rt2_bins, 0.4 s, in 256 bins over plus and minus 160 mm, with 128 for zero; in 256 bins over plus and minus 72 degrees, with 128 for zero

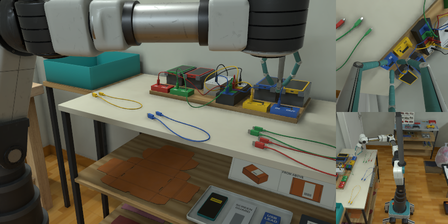R 671 -492 133, 43 8 -90, 87 24 44, 30, tips 0 -21 199, 19 11 199, -18 10 199. Base. Camera -305 -700 403, 78 51 -36, 55 -84 0

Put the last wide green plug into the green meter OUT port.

0 82 132 113 137 150 80 224 128 131 128 124 126 127 131 126 127 128 128 128
